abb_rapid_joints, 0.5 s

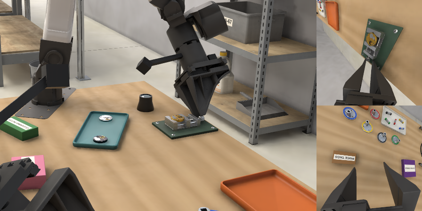R joints -30 -32 143 42 63 92, 313 -312 113, 58 18 -79, 76 -47 45, 75. L joints -15 7 134 12 53 36, 389 260 22, 49 -49 -72, -47 55 -69, 17. Camera 450 -722 397, -14 93 -35, 99 16 4
T_ROB_R: MoveAbsJ [-30.0,-32.3,143.4,41.6,63.3,91.9], vmax, fine, tool0;
T_ROB_R: g_MoveTo 75.0;
T_ROB_L: MoveAbsJ [-14.9,7.5,133.9,12.5,53.1,35.6], vmax, fine, tool0;
T_ROB_L: g_MoveTo 17.4;

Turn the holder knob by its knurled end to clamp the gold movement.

T_ROB_L: MoveAbsJ [1.2,14.6,108.7,46.0,86.4,39.9], vmax, fine, tool0;
